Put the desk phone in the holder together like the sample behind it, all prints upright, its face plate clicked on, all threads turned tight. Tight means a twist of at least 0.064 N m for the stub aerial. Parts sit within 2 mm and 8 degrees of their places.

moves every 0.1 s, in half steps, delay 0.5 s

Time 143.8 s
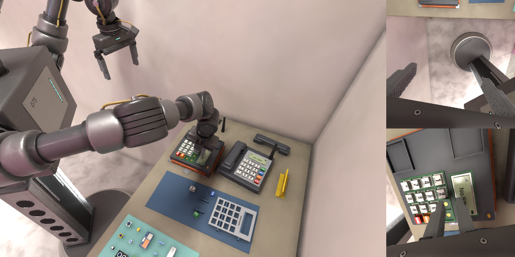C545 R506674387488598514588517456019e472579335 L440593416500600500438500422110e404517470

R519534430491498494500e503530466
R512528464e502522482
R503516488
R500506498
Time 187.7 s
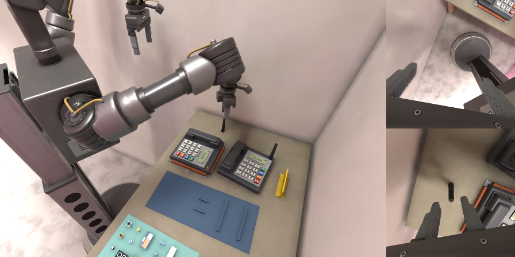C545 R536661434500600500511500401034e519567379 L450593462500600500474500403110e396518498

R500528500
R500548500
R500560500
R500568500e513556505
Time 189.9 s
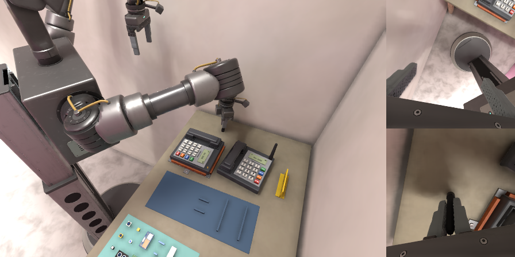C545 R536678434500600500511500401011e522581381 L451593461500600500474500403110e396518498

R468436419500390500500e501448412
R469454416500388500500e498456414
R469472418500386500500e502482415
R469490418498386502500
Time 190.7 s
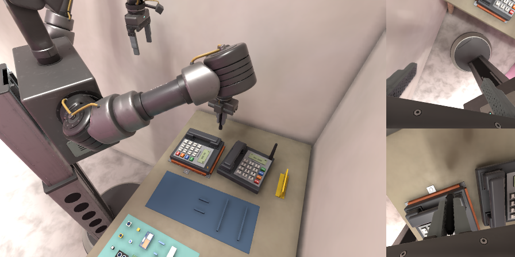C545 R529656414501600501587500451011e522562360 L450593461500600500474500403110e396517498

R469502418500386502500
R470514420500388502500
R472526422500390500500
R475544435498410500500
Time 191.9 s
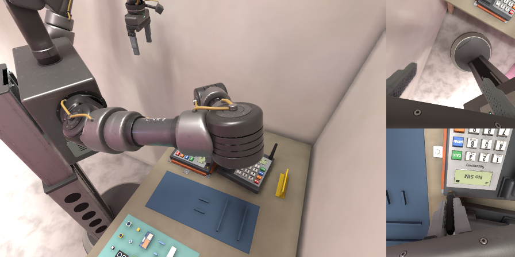C545 R514666374500600500516500599011e520571319 L450593461500600500474500403110e396518498

R500502500
R500504500
R500506500
R500506500
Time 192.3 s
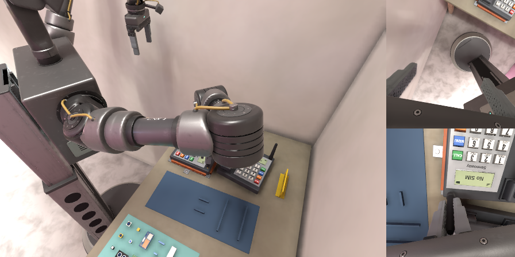C545 R514668374500600500515500599011e520572320 L450593461500600500474500403110e396518498

R498504500
R498502500
R498502500
R500504500e502514498
R500506500e503518495
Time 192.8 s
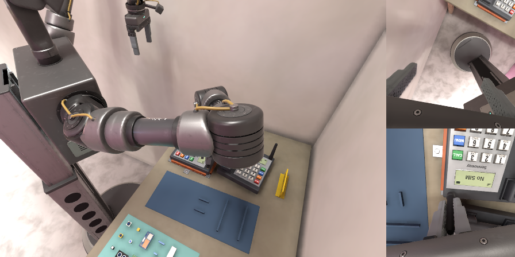C545 R514668374500600500515500599011e520572320 L450593461500600500474500403110e396518498

R500506500e503518497
Re502512500
hold
hold
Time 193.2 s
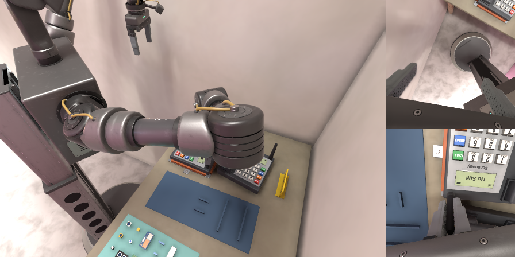C545 R514669374500600500515500599011e520573320 L450593461500600500474500403110e396518498

hold
R500500500500524502500
R500500500500550500500
R500500500500584500500
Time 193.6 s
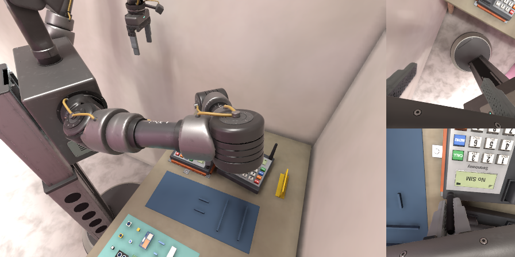C545 R514670374500600500515500599011e521576319 L450593461500600500474500403110e396518498

R500500500500608500500e500498502
R500502500500622500500
R500502500500626500500
R500502500500626500500e500500500
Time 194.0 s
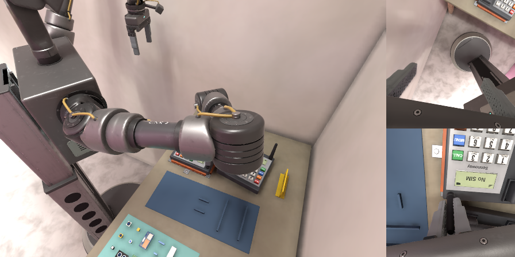C545 R514670374500600500520500598011e521576319 L450593461500600500474500403110e396518498

R500502500500626500500
R500502500500626500500
R500502500500626500500e500500500
R500502500500628500500
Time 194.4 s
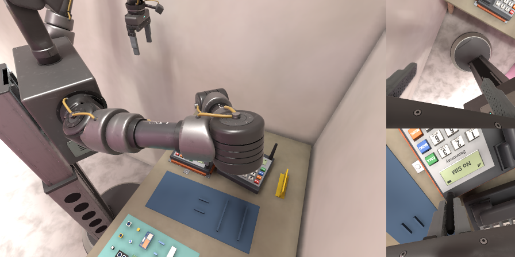C545 R514670374500600500576500565011e521576319 L450593461500600500474500403110e396517498

R500502500500626500500
R500502500500626500500e501502504
R500502500500626500500
R500502500500628500500
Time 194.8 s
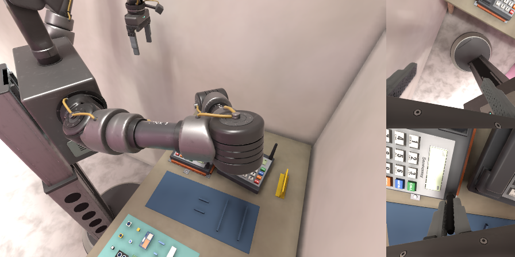C545 R514670374500600500599500487011e521576319 L450593461500600500474500403110e396518498

R500502500500628500500e500498502
R500502500500626500500
R500502500500626500500
R500502500500626500500e500498502
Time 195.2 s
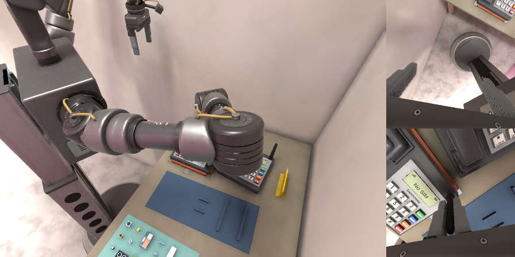C545 R514670374500600500555500417011e521576319 L450593461500600500474500403110e396518498

R500502500500626500500
R500502500500626500500
R500502500500626500500
R500502500500626500500e501502504
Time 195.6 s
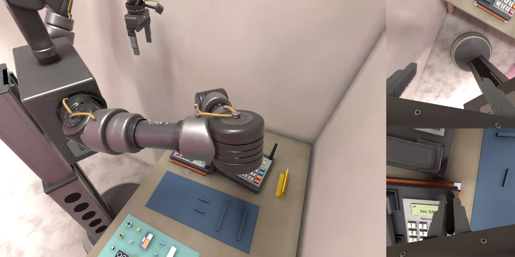C545 R514670374500600500474500404011e521576319 L450593461500600500474500403110e396518498

R500502500500628500500
R500502500500626500500
R500502500500622500500e500500500
R500502500500602500500
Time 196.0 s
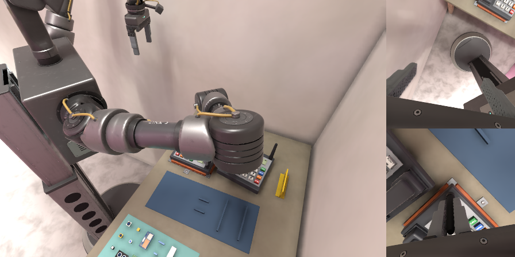C545 R514670374500600500410500456011e521576319 L450593461500600500474500403110e396518498

R500502500500576500500
R500502500500544500500
hold
hold
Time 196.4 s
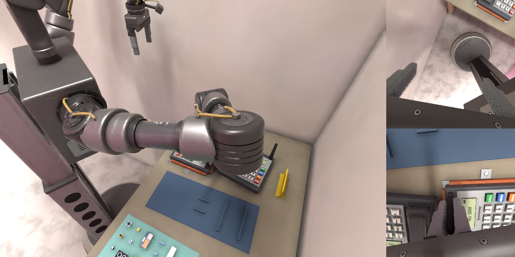C545 R514670374500600500408500538011e521577319 L450593461500600500474500403110e396518498

R500502500500500500500
hold
hold
R500502500500498500509
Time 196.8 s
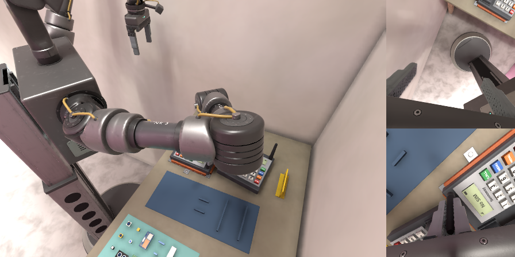C545 R514670374500600500441500581011e521577319 L450593461500600500474500403110e396518498

hold
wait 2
R500500500500486500500
R500500500500464500500
R500500500500432500500e500496502
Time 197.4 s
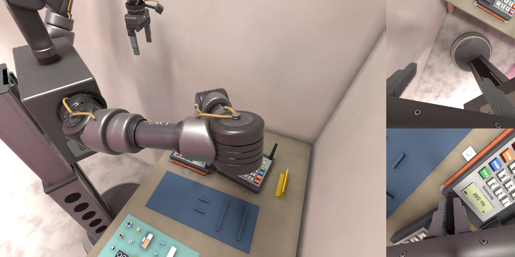C545 R514670374500600500443500582011e521577319 L450593461500600500474500403110e396518498

R500498500500402500500
R500498500500382500500
R498500502500374500500e500496498
R498500500500372500500
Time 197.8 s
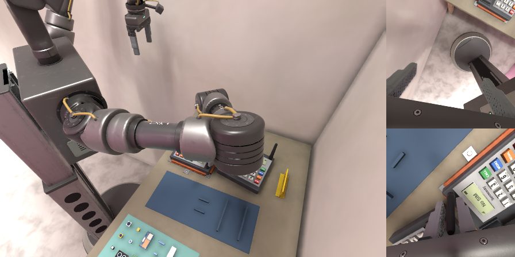C545 R514671374500600500441500580020e521577319 L450593461500600500474500403110e396518498

R500500500500372500500
R500498500500372500500
R500500500500374500500e500498502
R498500500500372500500
